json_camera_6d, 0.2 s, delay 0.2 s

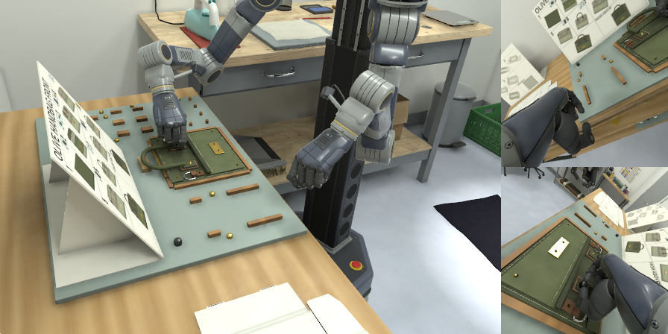R -193 -58 1198, -4 83 55, 40 52 -76, 4, tips 18 33 106, 18 60 108, 7 45 63, -10 42 56, -22 41 51. L 127 43 975, -4 83 55, 87 -24 43, 10, tips 18 -29 107, 17 -65 108, 7 -43 74, -10 -40 66, -21 -39 60. Base. Camera 640, 4 -84 -55
{"right": {"position": [-0.193, -0.058, 1.198], "rotation": [0.914, -0.195, 0.356, 0.404, 0.516, -0.755], "gripper": 0.004, "thumb": [0.018, 0.033, 0.106], "index": [0.018, 0.060, 0.108], "middle": [0.007, 0.045, 0.063], "ring": [-0.010, 0.042, 0.056], "little": [-0.022, 0.041, 0.051]}, "left": {"position": [0.127, 0.043, 0.975], "rotation": [-0.488, -0.499, 0.716, 0.872, -0.237, 0.429], "gripper": 0.010, "thumb": [0.018, -0.029, 0.107], "index": [0.017, -0.065, 0.108], "middle": [0.007, -0.043, 0.074], "ring": [-0.010, -0.040, 0.066], "little": [-0.021, -0.039, 0.060]}, "base": [0.000, 0.000, 0.000]}

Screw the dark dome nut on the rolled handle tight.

{"right": {"position": [-0.193, -0.058, 1.199], "rotation": [0.914, -0.196, 0.356, 0.405, 0.515, -0.755], "gripper": 0.008, "thumb": [0.014, 0.032, 0.105], "index": [0.021, 0.065, 0.108], "middle": [0.007, 0.045, 0.066], "ring": [-0.010, 0.041, 0.058], "little": [-0.022, 0.040, 0.054]}, "left": {"position": [0.127, 0.042, 0.975], "rotation": [-0.488, -0.498, 0.717, 0.872, -0.238, 0.429], "gripper": 0.010, "thumb": [0.018, -0.029, 0.107], "index": [0.017, -0.065, 0.108], "middle": [0.007, -0.043, 0.074], "ring": [-0.010, -0.040, 0.066], "little": [-0.021, -0.039, 0.060]}, "base": [0.000, 0.000, 0.000]}
